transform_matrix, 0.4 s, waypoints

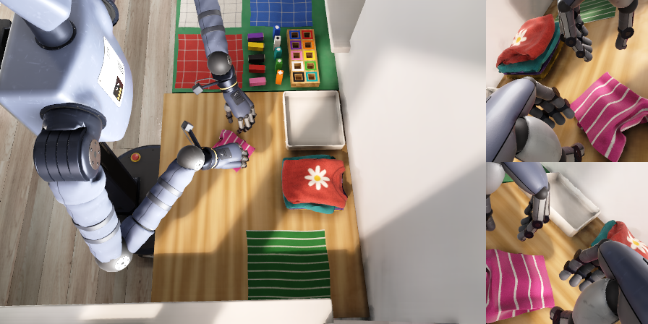R 385 -65 854, 4 14 -99, 94 32 9, 35, tips 14 22 124, 21 72 126, 3 71 125, -13 71 122, -27 73 110. L 404 62 836, -6 -12 -99, -65 76 -5, 33, tips 15 -23 124, 21 -71 125, 4 -71 126, -12 -72 122, -28 -73 109. Base. Camera 403 -534 1985, 2 37 -93, 100 -3 1
right matrix: -0.328 0.944 0.042 0.385 0.937 0.320 0.141 -0.065 0.119 0.085 -0.989 0.854; gripper: 0.035; thumb: 0.014 0.022 0.124; index: 0.021 0.072 0.126; middle: 0.003 0.071 0.125; ring: -0.013 0.071 0.122; little: -0.027 0.073 0.110
left matrix: -0.759 -0.648 -0.062 0.404 -0.639 0.760 -0.123 0.062 0.126 -0.054 -0.991 0.836; gripper: 0.033; thumb: 0.015 -0.023 0.124; index: 0.021 -0.071 0.125; middle: 0.004 -0.071 0.126; ring: -0.012 -0.072 0.122; little: -0.028 -0.073 0.109
base: 0.000 0.000 0.000

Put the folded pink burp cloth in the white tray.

right matrix: 0.035 0.998 0.043 0.390 0.980 -0.042 0.193 -0.060 0.194 0.036 -0.980 0.812; gripper: 0.034; thumb: 0.015 0.023 0.125; index: 0.021 0.071 0.126; middle: 0.004 0.072 0.125
left matrix: -0.805 -0.575 -0.142 0.443 -0.559 0.817 -0.142 0.020 0.198 -0.035 -0.980 0.812; middle: 0.004 -0.070 0.125; little: -0.028 -0.072 0.109
